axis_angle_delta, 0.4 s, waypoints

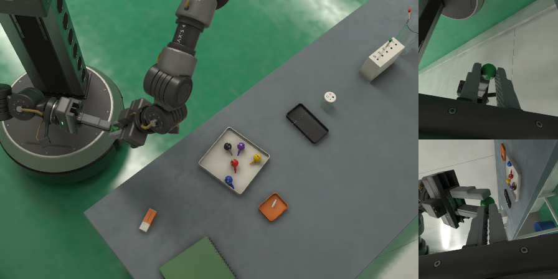R 414 375 141, 16 98 -9, 0 -9 -100, 5. L 423 404 146, -10 -64 -76, 99 -16 0, 22. Camera 928 605 1246, -42 3 -91, -7 100 7

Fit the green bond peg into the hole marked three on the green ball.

right position: -0.1 -0.5 0.1; rotation: 0.49 -0.52 0.70 0.1; gripper: 0.0
left position: 0.0 0.1 -0.1; rotation: 0.06 -0.08 -1.00 0.2; gripper: 0.0
